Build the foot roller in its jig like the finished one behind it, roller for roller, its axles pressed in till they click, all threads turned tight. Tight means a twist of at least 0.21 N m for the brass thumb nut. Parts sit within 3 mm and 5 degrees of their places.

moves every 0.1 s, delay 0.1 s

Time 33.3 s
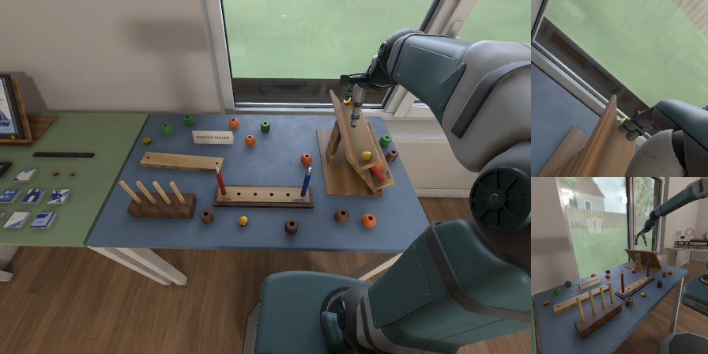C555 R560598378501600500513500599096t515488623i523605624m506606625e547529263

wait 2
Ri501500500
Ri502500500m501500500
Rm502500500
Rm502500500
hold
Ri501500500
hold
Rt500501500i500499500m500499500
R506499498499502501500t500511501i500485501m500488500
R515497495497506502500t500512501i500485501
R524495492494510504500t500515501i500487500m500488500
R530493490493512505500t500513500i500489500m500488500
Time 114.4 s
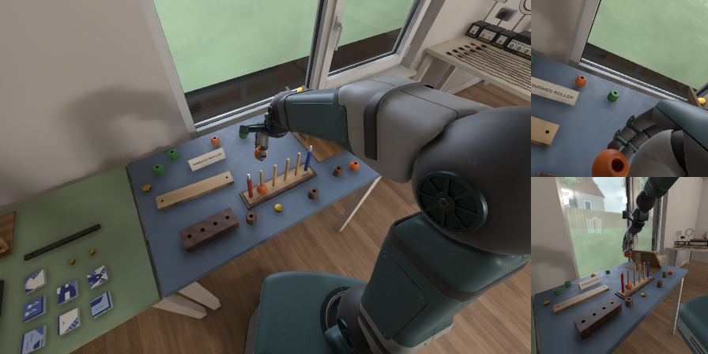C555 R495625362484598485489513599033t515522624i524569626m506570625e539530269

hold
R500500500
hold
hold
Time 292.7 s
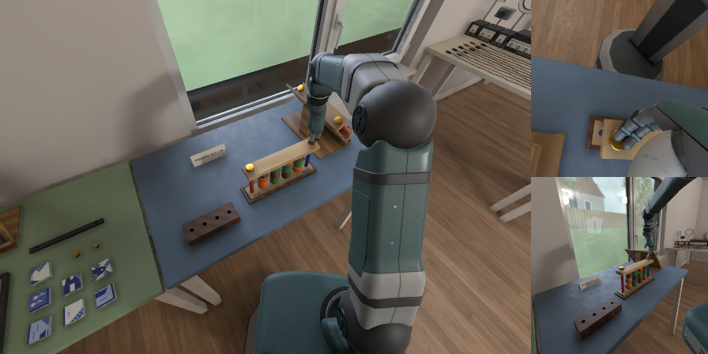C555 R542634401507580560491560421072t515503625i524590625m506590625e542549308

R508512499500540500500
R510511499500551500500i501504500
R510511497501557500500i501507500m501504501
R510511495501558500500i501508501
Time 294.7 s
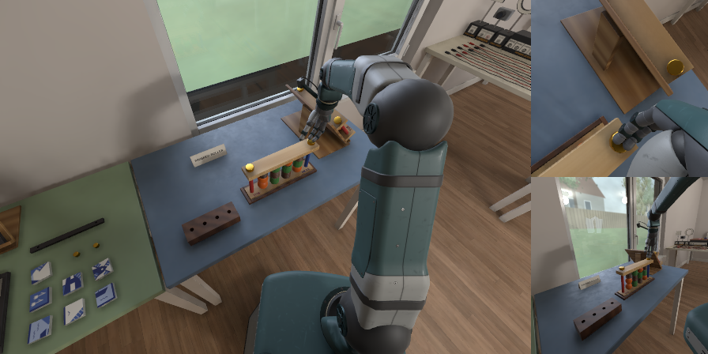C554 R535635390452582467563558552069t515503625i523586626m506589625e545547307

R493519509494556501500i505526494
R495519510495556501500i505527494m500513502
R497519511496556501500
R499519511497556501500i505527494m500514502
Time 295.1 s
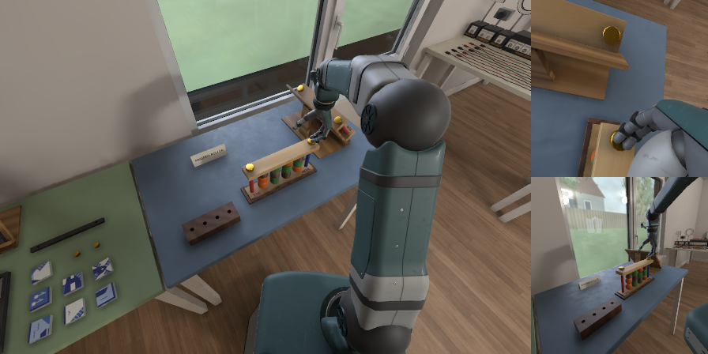C554 R534635396440580510579560490070t515503625i523587626m507589625e544547307

R502518511498556500500i505528493
R505516510499556500500
R507515509500556500500i505528493m499513501
R508513507500553500500i505527493
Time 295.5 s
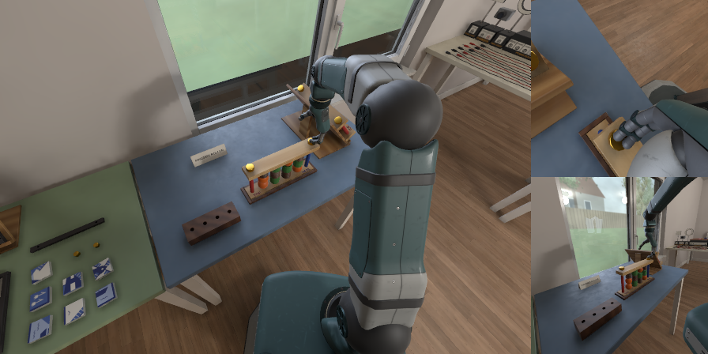C554 R537635400465580548547560435072t515503625i524590625m507591626e543548308

R505511505501534500500
R502509503501514500500i504524493m499510501
R501507501i503522494m499508501
R501505500i502519494m499506500
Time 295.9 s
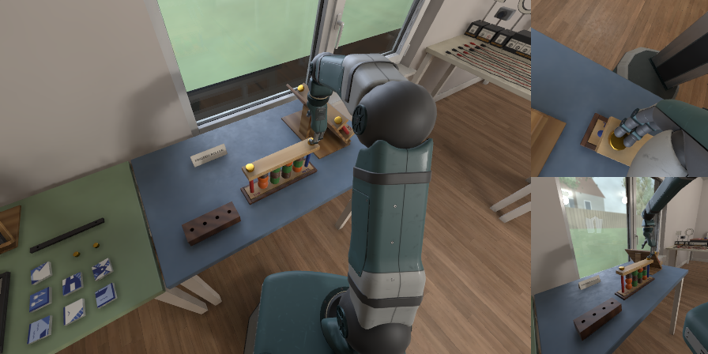C555 R540634401487581557517559421078t515503625i526596624m506595626e542549308

R500500500i501516495m500504500
R500496500i501513496m500502500
R500496500i500507498m500499500
Ri498489504m500493500
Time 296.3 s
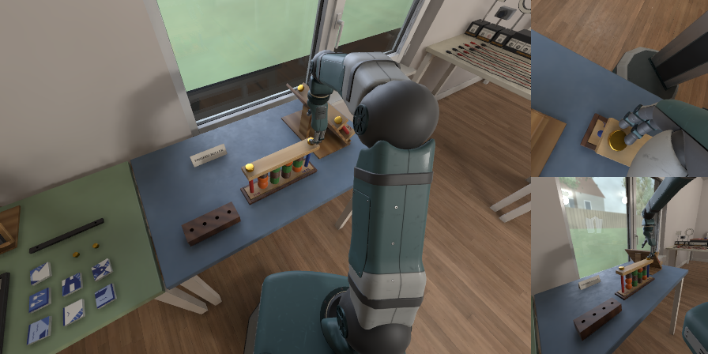C555 R540632401487581558517559421087t515503625i527611620m506599626e543548307

Ri497482505m500492499
R500501500i498483504
Ri499490502
hold
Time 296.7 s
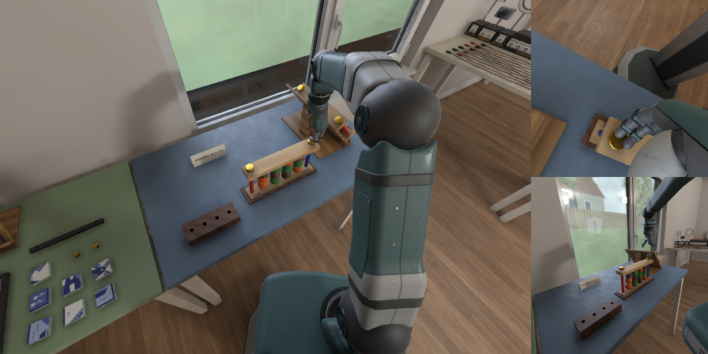C555 R540632400487580558517560422074t515503625i524593625m506591625e543548307

Ri500498500
R500498500500498500500
R499492499500494500500
R497489498500486500500
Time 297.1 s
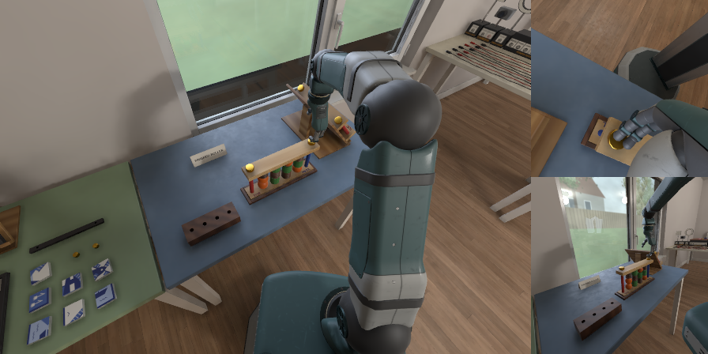C555 R540631400486580558519560422073t515503625i524590625m506591625e543548306

R494490496500476500500
R491494495500465500500
R488496494500455500500
R486497494500448500500
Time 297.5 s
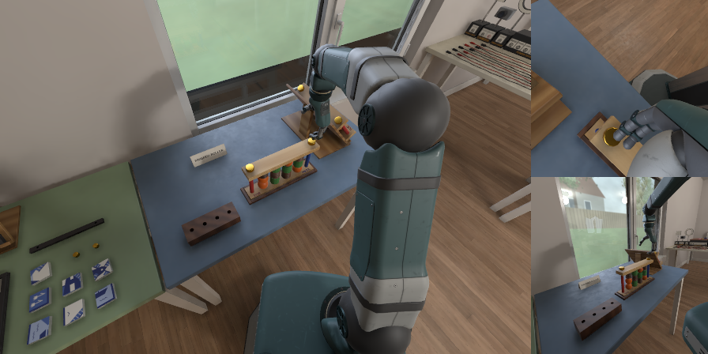C555 R536628398464580548548560436073t515503625i524590625m506591625e543546304

R485497494500445500500
R484498494500444500500
R483499495500444500500
R482500496500443500500
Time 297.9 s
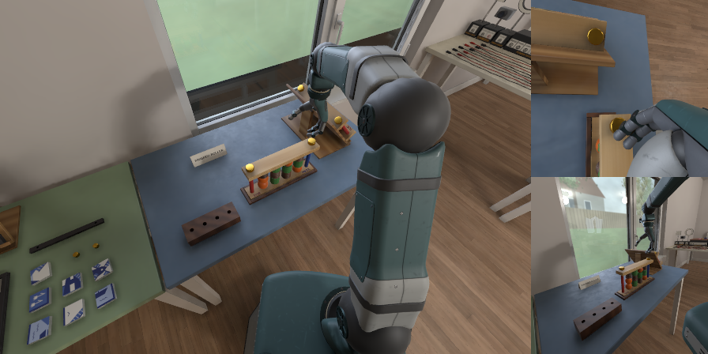C555 R528627394440580507579560489073t515503625i524590625m506591625e542545303

R481501495500443500500
R480501495501444500500
R480501494501444500500
R480501494500443500500
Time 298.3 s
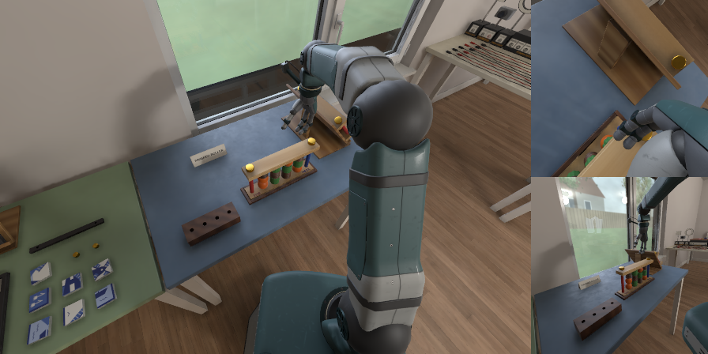C555 R521627390454580462561560551073t515503625i524590625m506591625e540548306

R479501493500444500500
R478501492500444500500
R478501490500444500500
R479502490500444500500
